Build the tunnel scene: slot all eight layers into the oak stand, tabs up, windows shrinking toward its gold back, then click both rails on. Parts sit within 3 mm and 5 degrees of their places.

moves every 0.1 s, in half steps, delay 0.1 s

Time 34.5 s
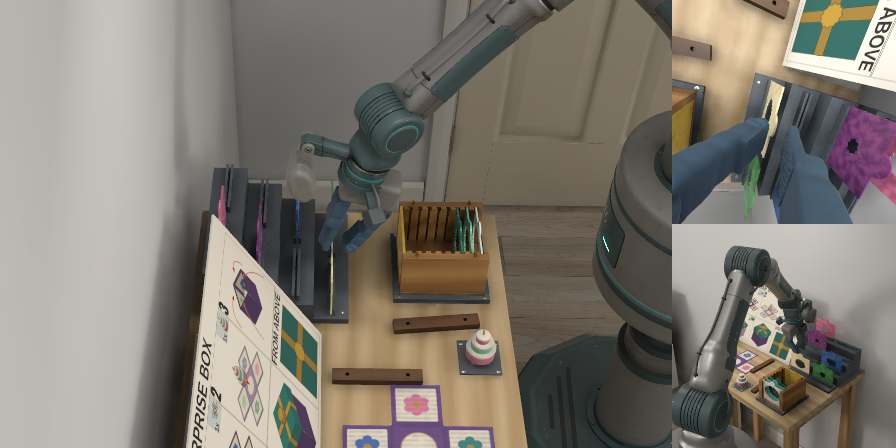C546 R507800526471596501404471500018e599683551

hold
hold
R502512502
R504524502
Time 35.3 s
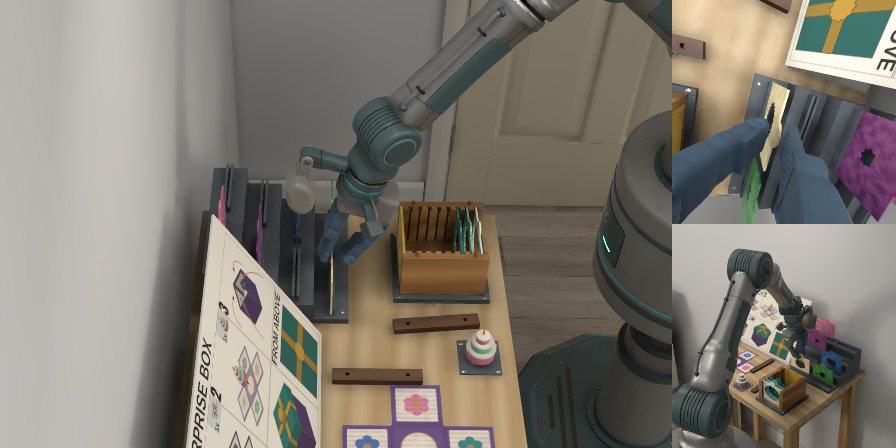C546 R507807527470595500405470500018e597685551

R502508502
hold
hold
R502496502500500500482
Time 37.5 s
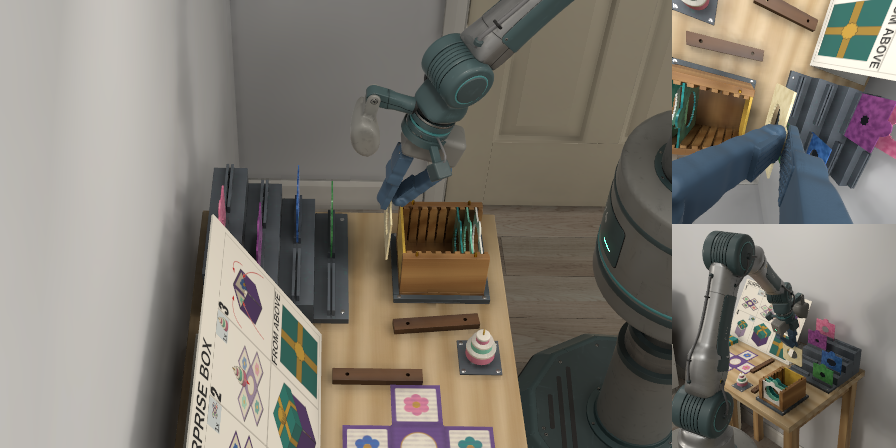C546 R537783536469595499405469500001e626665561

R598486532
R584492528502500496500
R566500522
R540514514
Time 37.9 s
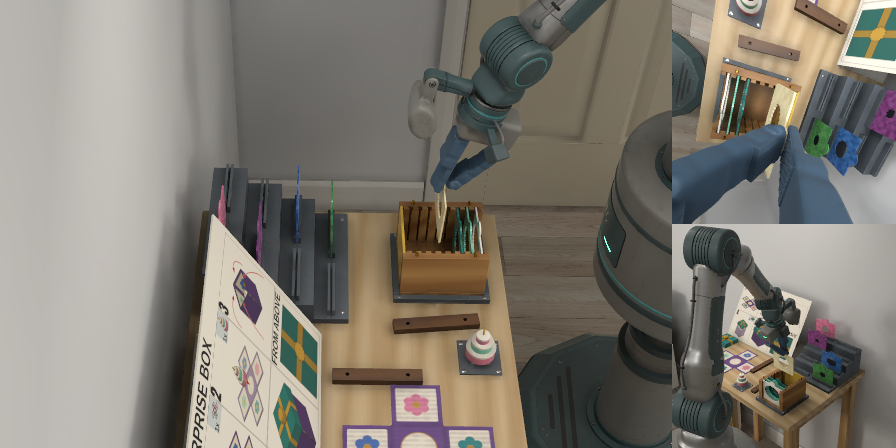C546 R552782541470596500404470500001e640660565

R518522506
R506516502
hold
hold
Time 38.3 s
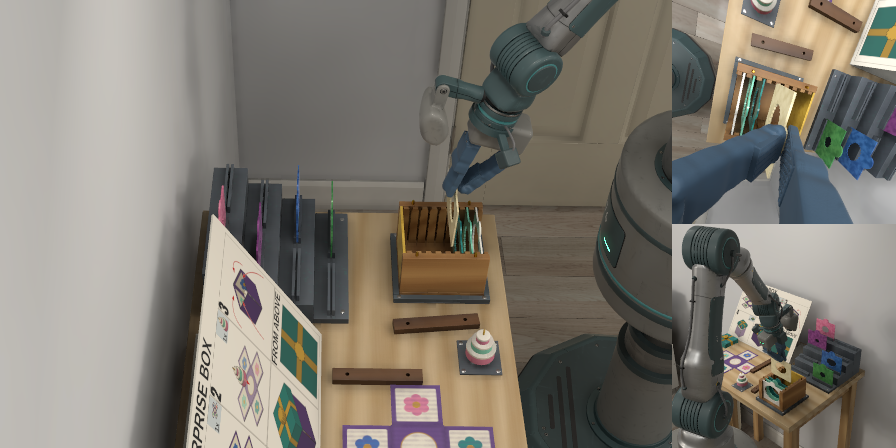C546 R554785542471596500404471500001e640660565

hold
hold
R502504502498498498500
R502512502498498496500
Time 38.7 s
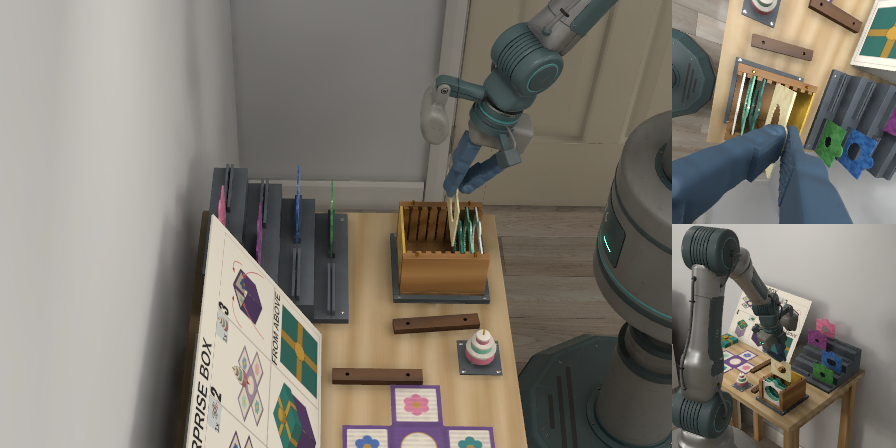C546 R554786542472596500404472500001e639660565

R502518502
R502520502
R502526502
R502532502498500498500
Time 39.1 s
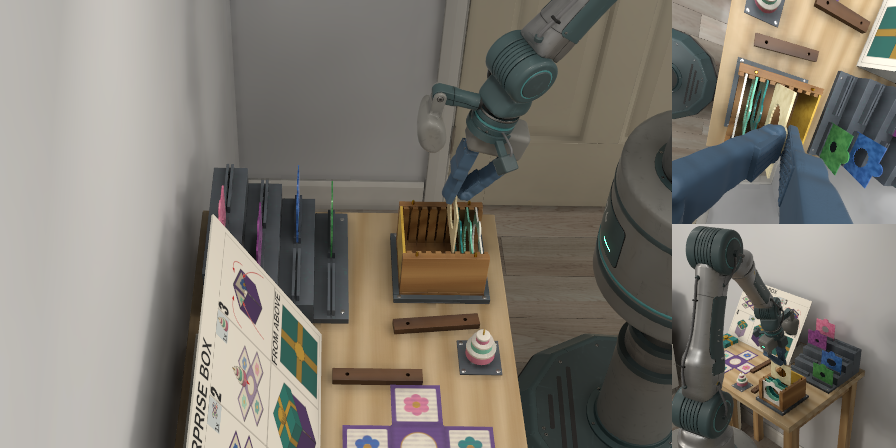C546 R554791542473596499404473499001e635661564

R504540502500500488500
R506544502500500478500
R504542500500500474500
R506538500498500476500
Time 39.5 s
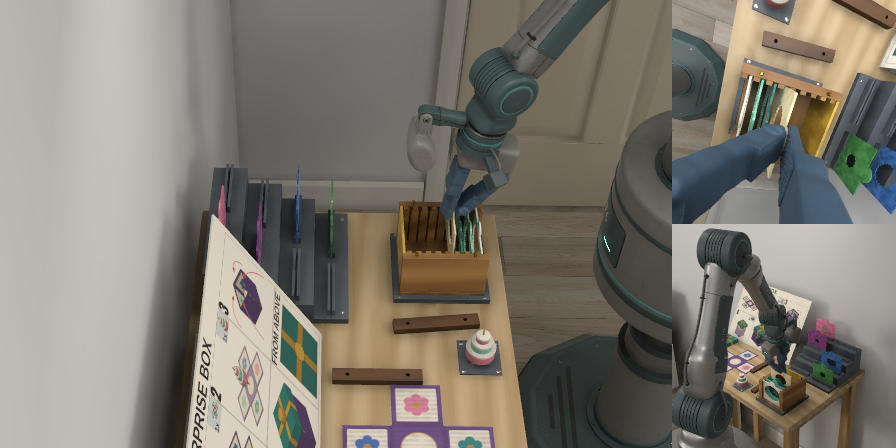C546 R554800542486599499401486500001e624665561

R506530500500500480500
R504520502500500486512
R504508502
R502504502
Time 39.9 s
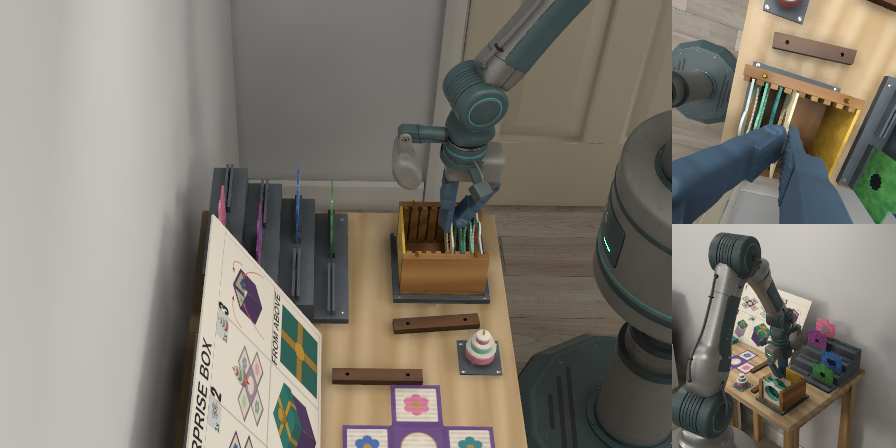C546 R555805542497600499400497500006e618668560

hold
hold
hold
R498476500
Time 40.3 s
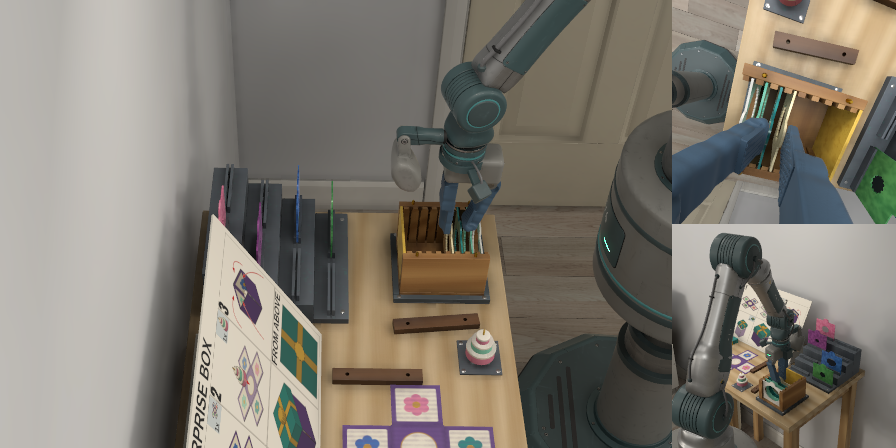C546 R555805542497600499400497500018e617669560

R490454502
R468450508500500504500
R446458516500500508500
R422470522500500512500
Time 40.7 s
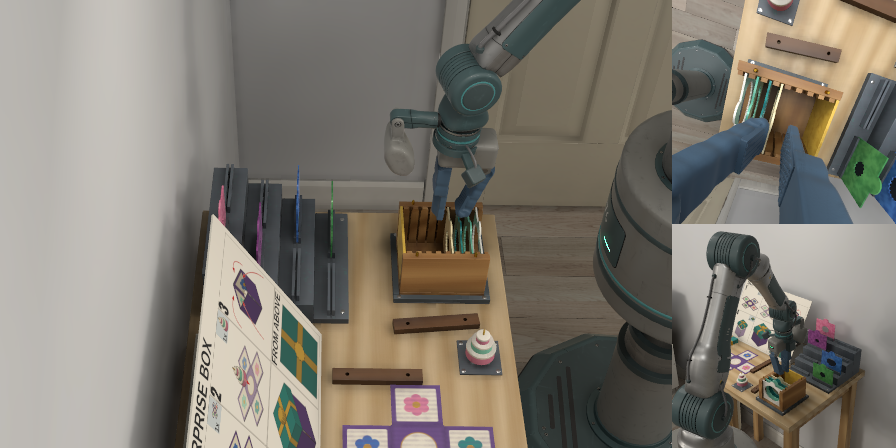C546 R548796543494600499400494500018e620667562

R406476526502500514500
R398480528502500516500
R398480528500500518500
R398478528500500518500
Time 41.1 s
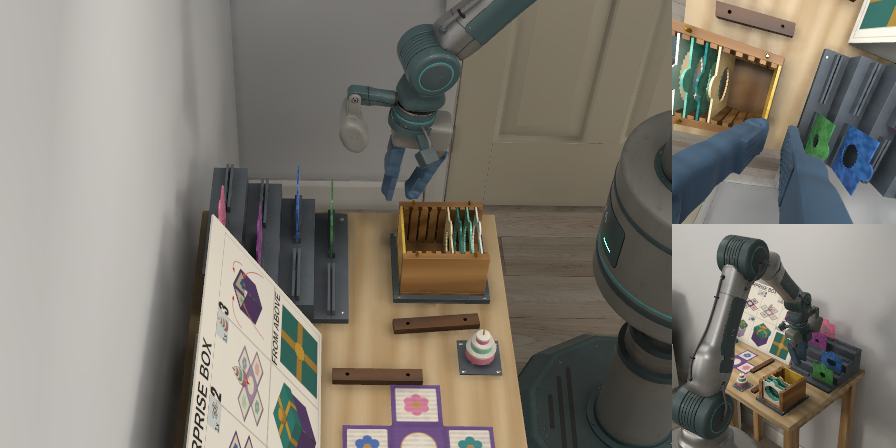C546 R526792549484599499401484499018e612671564

R398478527502500518500
R400480526502500518500
R404482526500500516500
R418492522500500514500
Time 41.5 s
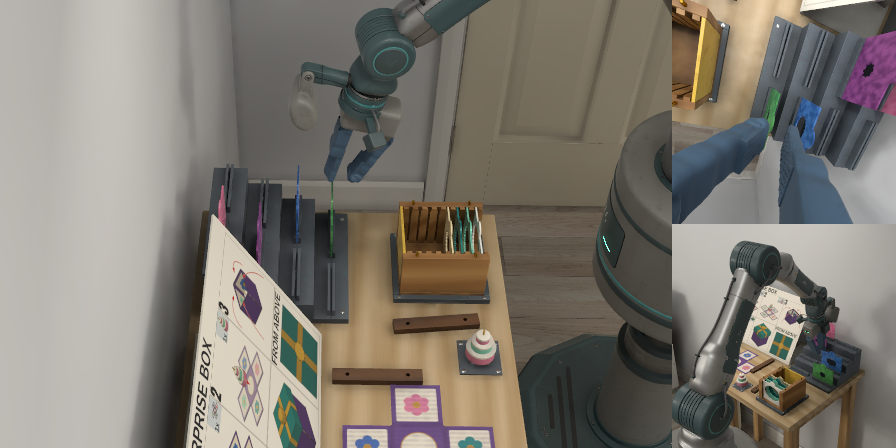C546 R504788554473596499404473499018e603677565

R436504516500500512500
R458514508
R476520502
R490514500
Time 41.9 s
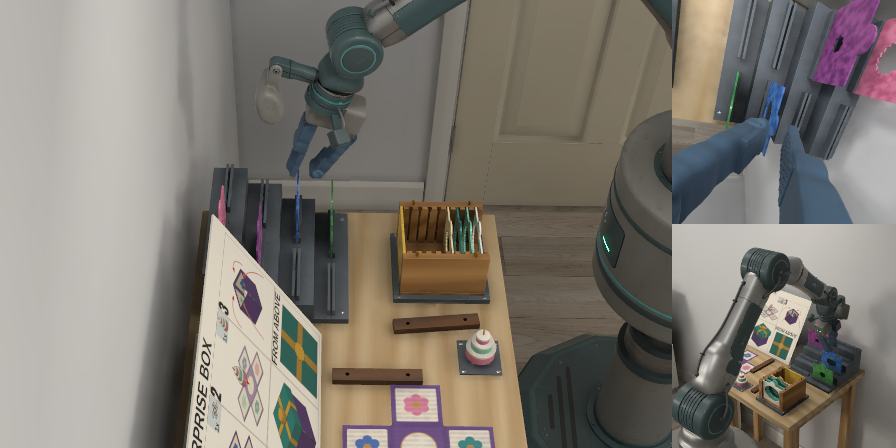C546 R493791556468595499405468499018e596682566

hold
hold
hold
R502510502500502502500
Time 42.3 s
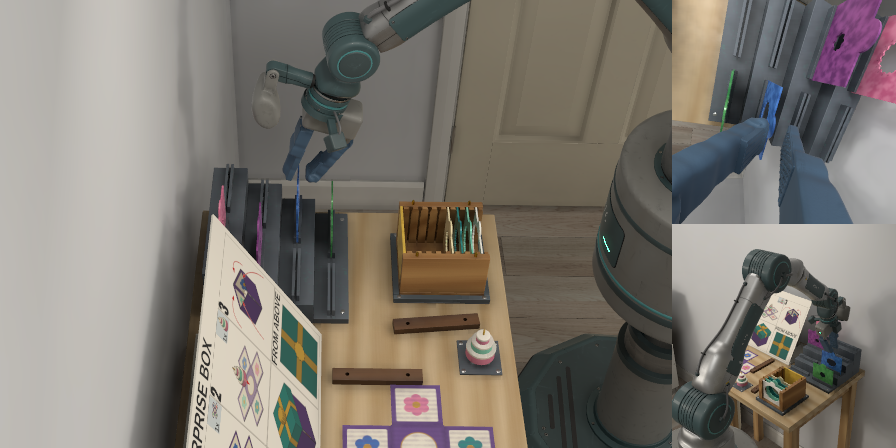C546 R493792556468595500405468500018e596683566

R502524502
R502528500
R502524500
R504518502
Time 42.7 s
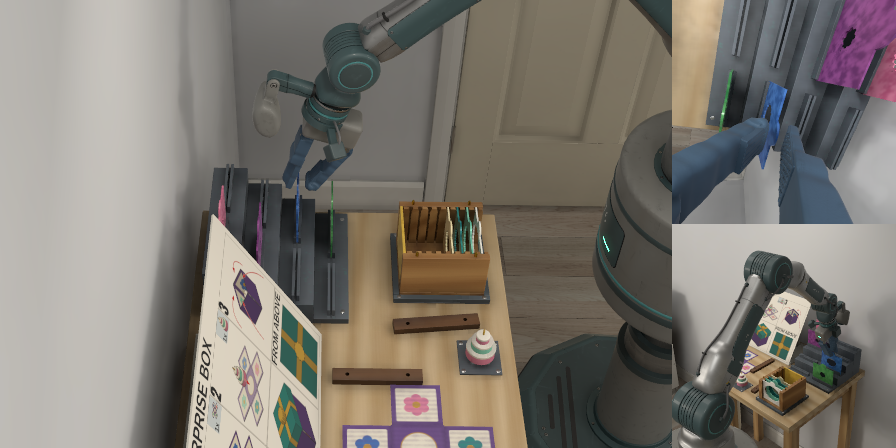C546 R493798556467594500406467500018e594685566

R504514502
hold
R502500500
R502498500502500500482
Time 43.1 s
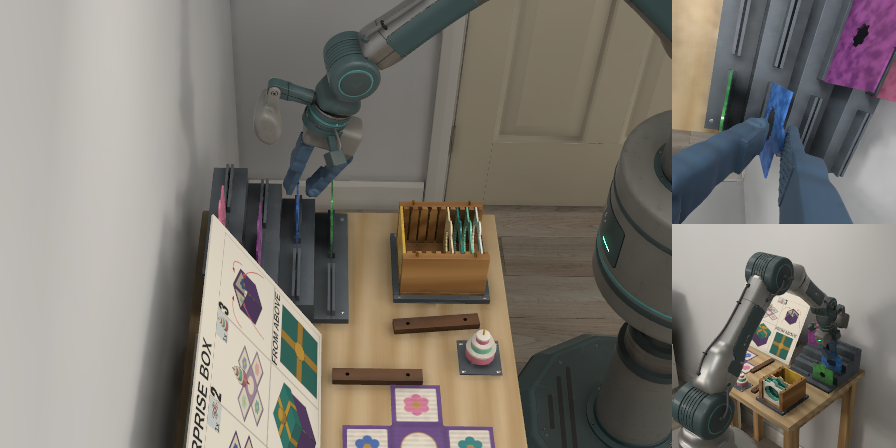C546 R493800556467594500406467500018e593685565

hold
hold
R502496502
hold
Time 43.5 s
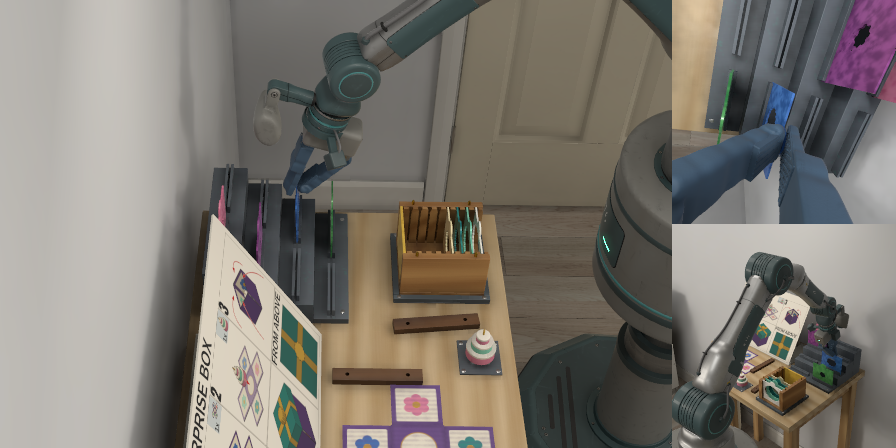C546 R493800556467595501405467500001e593685565

hold
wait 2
R502476500
R504452500
R512426500
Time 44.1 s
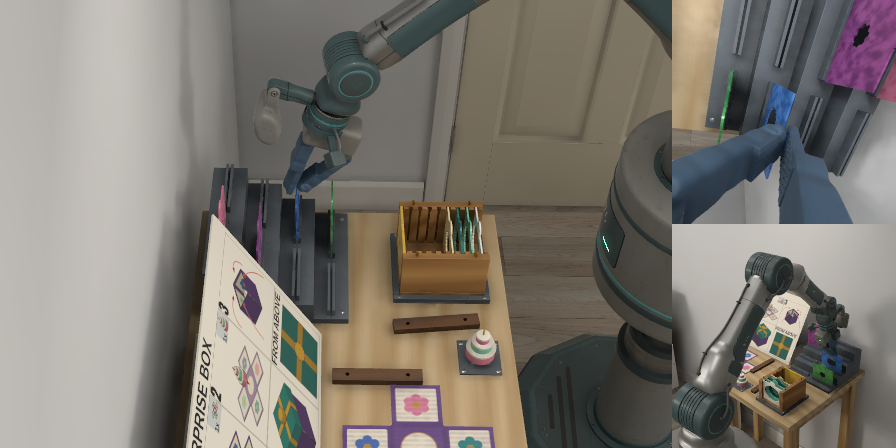C546 R493797556467595501405467500001e595683565

R526418496
R558432488
R586456480498500498500
R602478474
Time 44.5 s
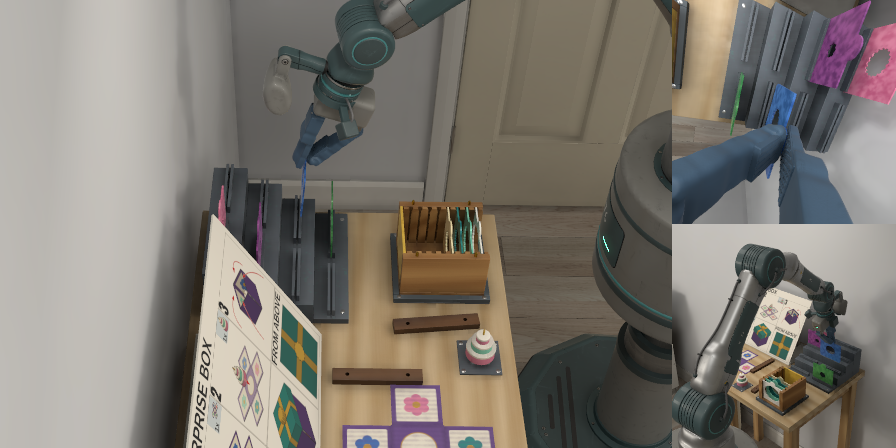C546 R502782554467594500406467500001e608673565

R608492472500500496500
R610498472
R610498473500500496500
R610498474498500494500
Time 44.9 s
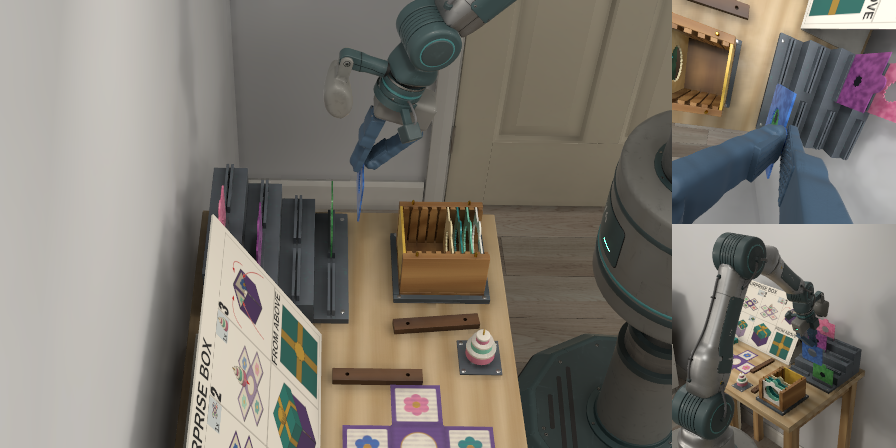C546 R525781548468595500405468500001e625665565

R606498474
R594502476
R576508482
R546518488
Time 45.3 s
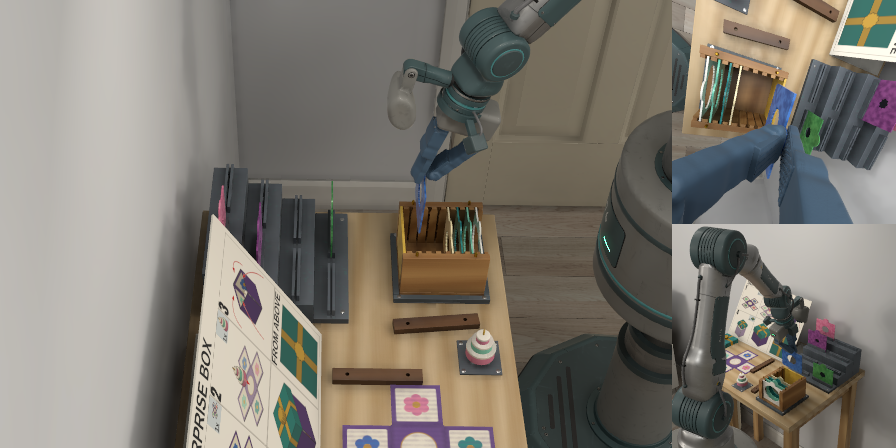C546 R546781543469595500405469500001e638660565

R522524494
R508518500
R504506502500500498500
hold
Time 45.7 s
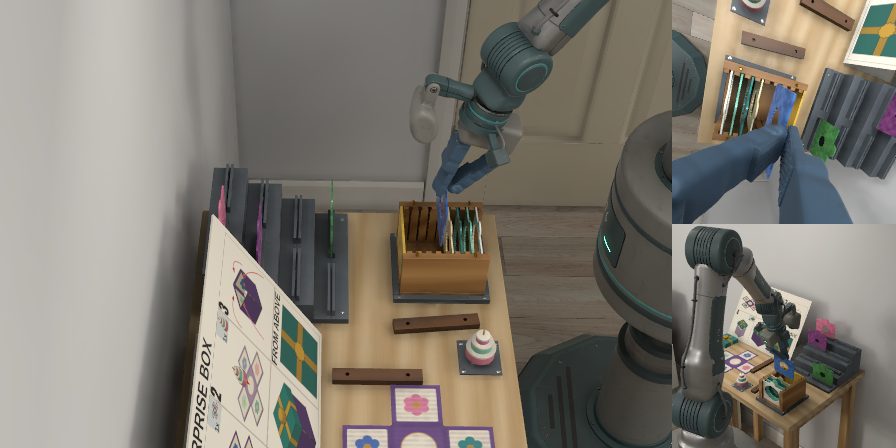C546 R550785541471596500404471500001e637661564

R502496500
hold
R504502502500500496500
R504506502502498492500
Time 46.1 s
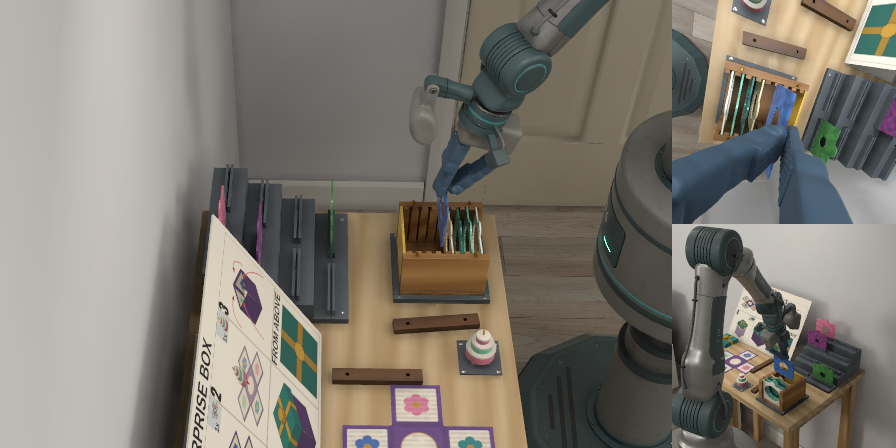C546 R550786542473596500404473500001e636661564

R502514502
R502520500500500498500
R502526502
R502530502500500498500
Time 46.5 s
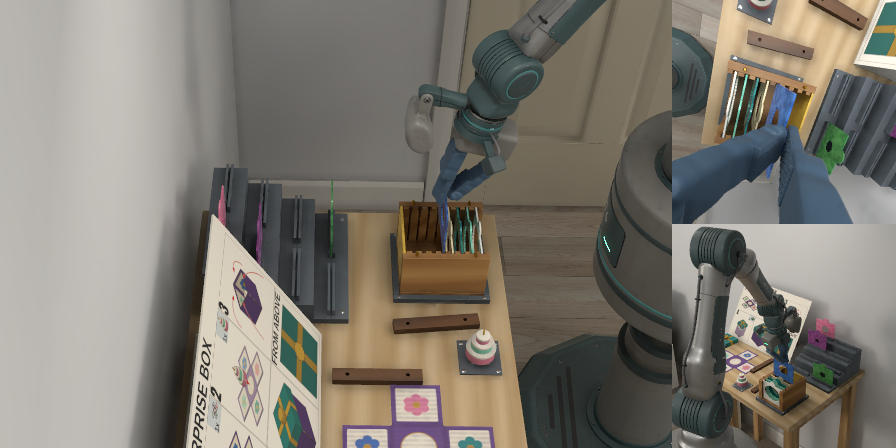C546 R550790541475597500403475500001e632662563

R504538500500500490500
R504544500500500482500
R504544502500500476500
R506542502498500474500
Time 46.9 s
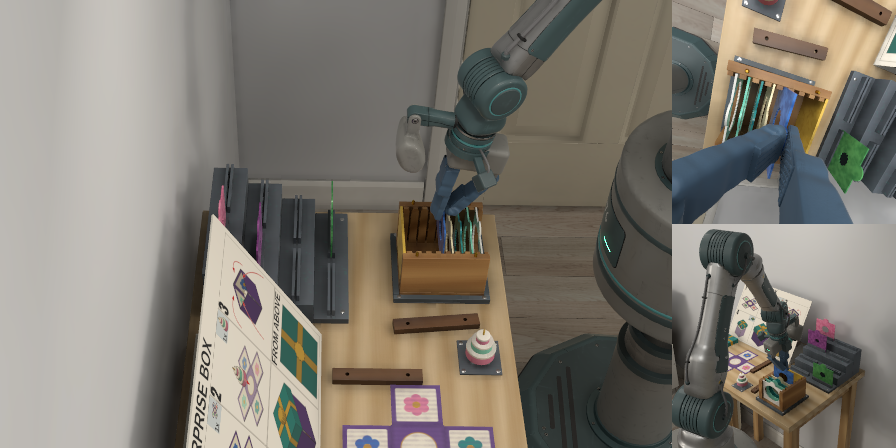C546 R551800542487599501401487499001e622666561

R506532500498500480500
R504522500500500488512
R504508502500500494500
R502504502
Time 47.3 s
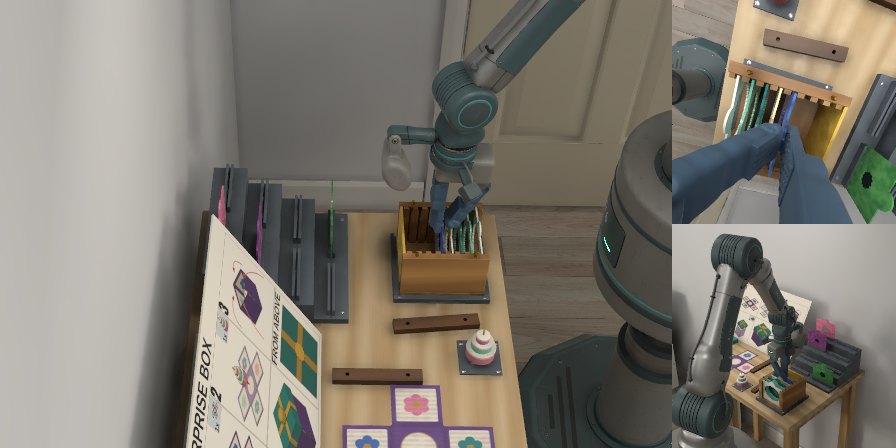C546 R551805541497600500400497500018e615670559

hold
hold
hold
R496474502
R488452500
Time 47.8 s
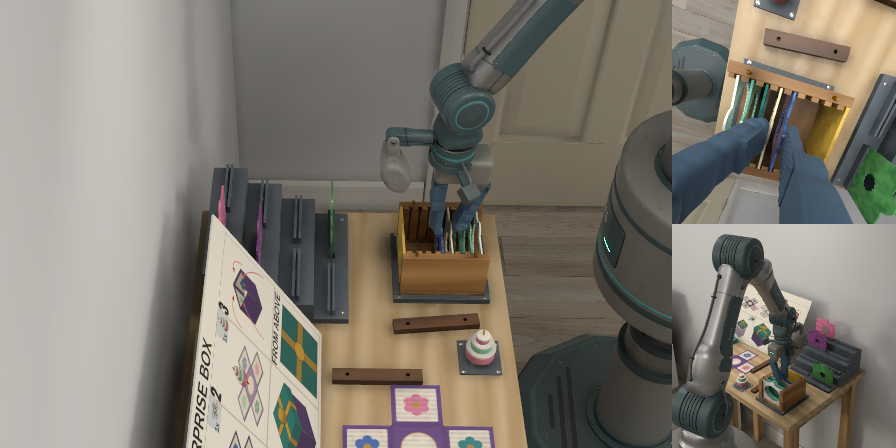C546 R551803541498600500400498500018e616670560

R468446496500500502500
R444452492500500506500
R420458486500500510500
R406462484500500512500
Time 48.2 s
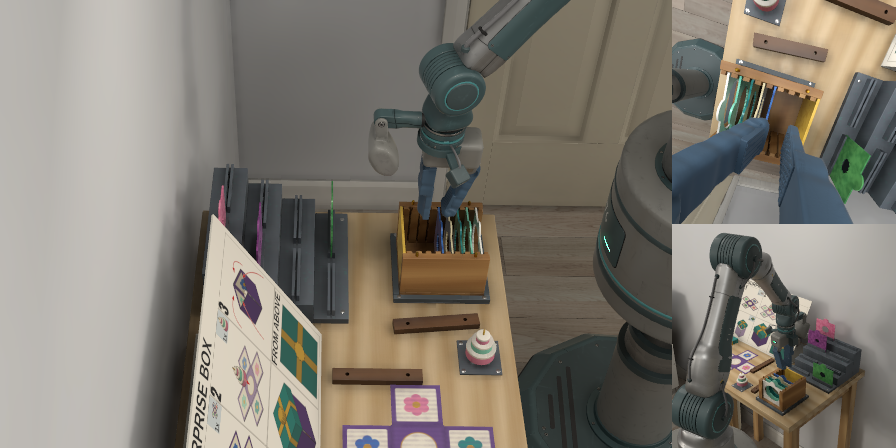C546 R539793539494600500400494500018e615670560

R400464482500500514500
R398464482500500514500
R398462480500500516500
R398462482500500516500
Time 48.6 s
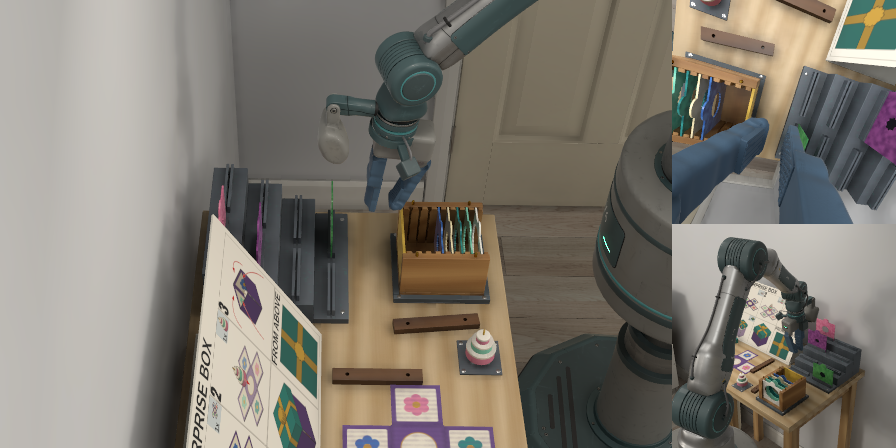C546 R519786536486599500401486499018e607675558

R400462482500500516500
R398462482500500516500
R398462482500500516500
R398464482498500516500
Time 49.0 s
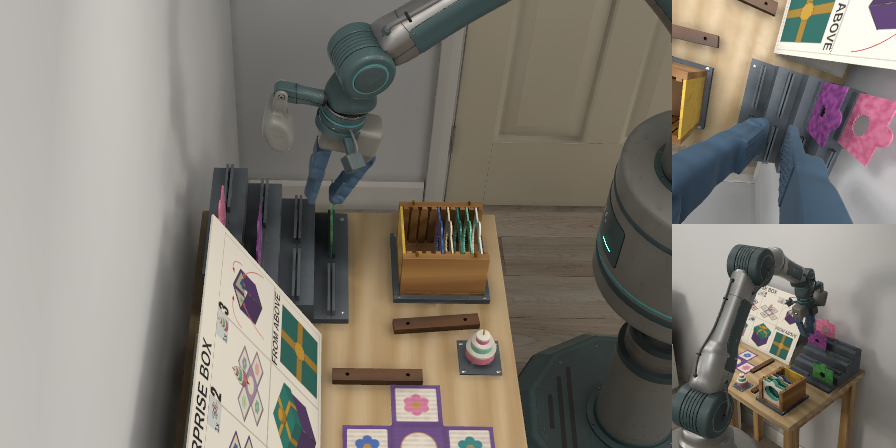C546 R496779531475597501403475499018e597684555

R400464482498500514500
R404466484500500514500
R416478486500498514500
R432492490500498512500
